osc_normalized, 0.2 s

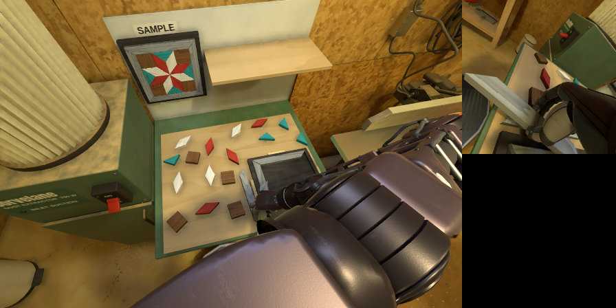R 199 -222 76, 0 0 -100, 64 77 0, 22, tips 12 22 104, 20 56 105, 5 56 105, -9 35 47, -18 35 43. Base. Head -32 58. Camera 108 -40 726, 45 -28 -85, -53 -85 0

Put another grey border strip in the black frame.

[-0.093, -0.177, 0.000, -0.007, 0.000, -0.401, 0.83, 0.000, 0.000, 0.000, 0.000, 0.000, 0.000, 0.000, 0.000, 0.000, 0.000, 0.000, 0.000, 0.000, 0.000, 0.000, 0.000, 0.000, 0.000, 0.000, 0.000]
